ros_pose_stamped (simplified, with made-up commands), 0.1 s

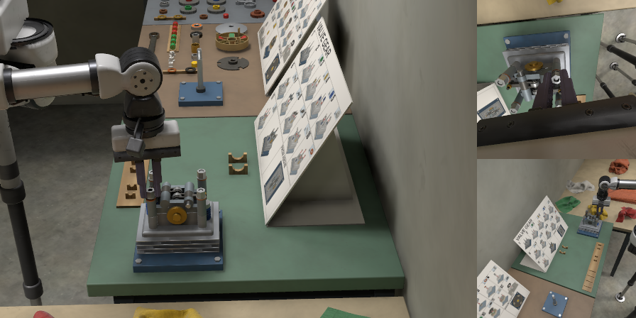R 505 -288 142, 0 0 -100, -99 -15 0, 13. Base. Camera 647 -1443 890, 1 86 -51, 100 -2 -1
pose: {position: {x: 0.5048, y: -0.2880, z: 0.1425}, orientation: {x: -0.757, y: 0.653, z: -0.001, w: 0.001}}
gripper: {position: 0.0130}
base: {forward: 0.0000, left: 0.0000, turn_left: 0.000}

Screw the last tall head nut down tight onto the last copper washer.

pose: {position: {x: 0.5039, y: -0.2877, z: 0.1415}, orientation: {x: -0.577, y: 0.817, z: 0.001, w: 0.001}}
gripper: {position: 0.0001}
